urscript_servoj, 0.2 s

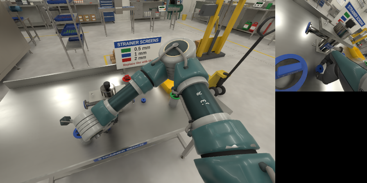R joints 104 15 -116 120 -118 89 -46, 447 21 24, -1 0 -100, 91 -41 -1, 12, tips 15 28 124, 15 65 125, 7 45 63, -10 43 56, -22 42 51. Torso joints 669. Base. Camera 133 -28 517, 70 -23 -68, -31 -95 0
servoj([1.8105, 0.2544, -2.0245, 2.0981, -2.0578, 1.5465, -0.8090])
rq_move(222)
set_thumb([0.015, 0.028, 0.124])
set_index([0.015, 0.065, 0.125])
set_middle([0.007, 0.045, 0.063])
set_ring([-0.010, 0.043, 0.056])
set_little([-0.022, 0.042, 0.051])
set_torso([0.669])
set_base([0.000, 0.000, 0.0000])

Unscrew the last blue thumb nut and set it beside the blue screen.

servoj([1.7940, 0.2486, -2.0378, 2.0914, -2.0787, 1.5407, -0.7969])
rq_move(255)
set_thumb([0.016, 0.041, 0.122])
set_index([0.016, 0.054, 0.122])
set_middle([0.007, 0.045, 0.062])
set_little([-0.021, 0.042, 0.051])
set_base([0.000, 0.000, 0.0001])
